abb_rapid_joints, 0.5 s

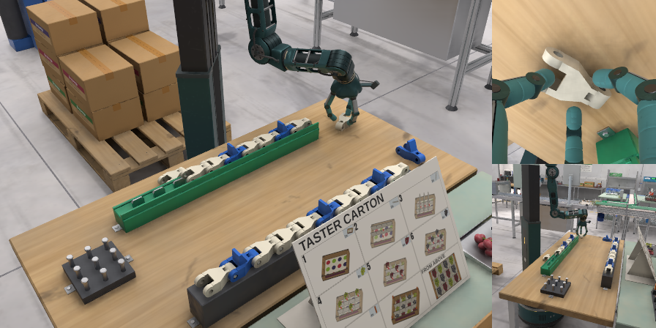R joints 28 -1 101 43 -99 95, 374 -69 36, 2 4 -100, -45 -89 -4, 46, tips 0 -32 153, 27 16 153, -27 16 152. Torso joints 811. Base. Camera 262 -1548 921, -12 80 -59, 99 13 -4
MoveAbsJ [28.5,-0.7,100.6,42.9,-98.7,95.4], vmax, fine, tool0;
g_MoveTo 46.4;
Set_thumb [0.0,-31.8,152.9];
Set_index [27.0,15.6,152.5];
Set_middle [-27.3,15.8,152.4];
Set_torso [811.0];
Set_base [0.0,0.0,0.0];

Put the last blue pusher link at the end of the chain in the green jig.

MoveAbsJ [28.4,-0.9,99.7,42.6,-97.7,94.5], vmax, fine, tool0;
g_MoveTo 42.9;
Set_thumb [0.0,-27.8,152.9];
Set_index [24.0,14.6,152.5];
Set_middle [-25.3,14.8,152.4];
Set_base [0.1,0.0,0.0];
